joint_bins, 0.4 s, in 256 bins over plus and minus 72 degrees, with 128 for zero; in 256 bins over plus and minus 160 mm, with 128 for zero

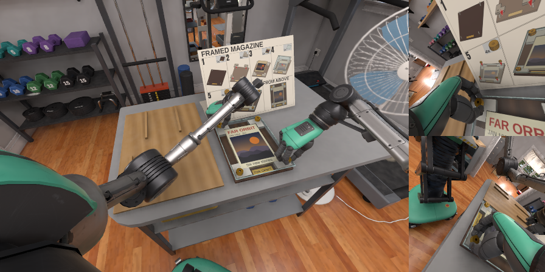R joints 68 16 -56 57 90 -98 -95, 519 -57 848, 0 -1 -100, -64 77 0, 14, tips 15 31 124, 23 59 125, 7 62 125, -10 43 56, -22 42 51. L joints 47 8 -29 77 -13 -110 85, 592 208 849, 1 -1 -100, -32 -95 1, 14, tips 15 -34 124, 23 -62 125, 6 -63 125, -10 -43 56, -22 -42 51. Torso joints 248. Base. Head 25 40. Camera 129 36 1301, 61 32 -73, 42 -90 -5

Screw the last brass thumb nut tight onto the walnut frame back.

128 127 128 126 128 129 127 0 128 132 127 128 127 128 128 127 128 128 128 128 128 128 128 128 128 128 126 128 130 129 0 128 128 128 128 128 128 128 128 129 128 128 128 128 128 128 128 128 128 128 128 128
